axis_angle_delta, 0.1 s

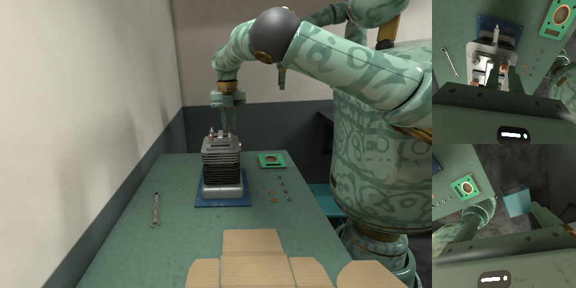R 301 -412 297, 0 0 -100, 0 -100 0, 110. L 491 -45 218, 0 0 -100, -99 -15 0, 20. Base. Camera 380 678 458, 20 -90 -38, -98 -19 -6

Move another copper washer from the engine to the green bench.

left position: -0.1 0.0 0.3; gripper: 0.0
base: 0.0 0.0 0.0
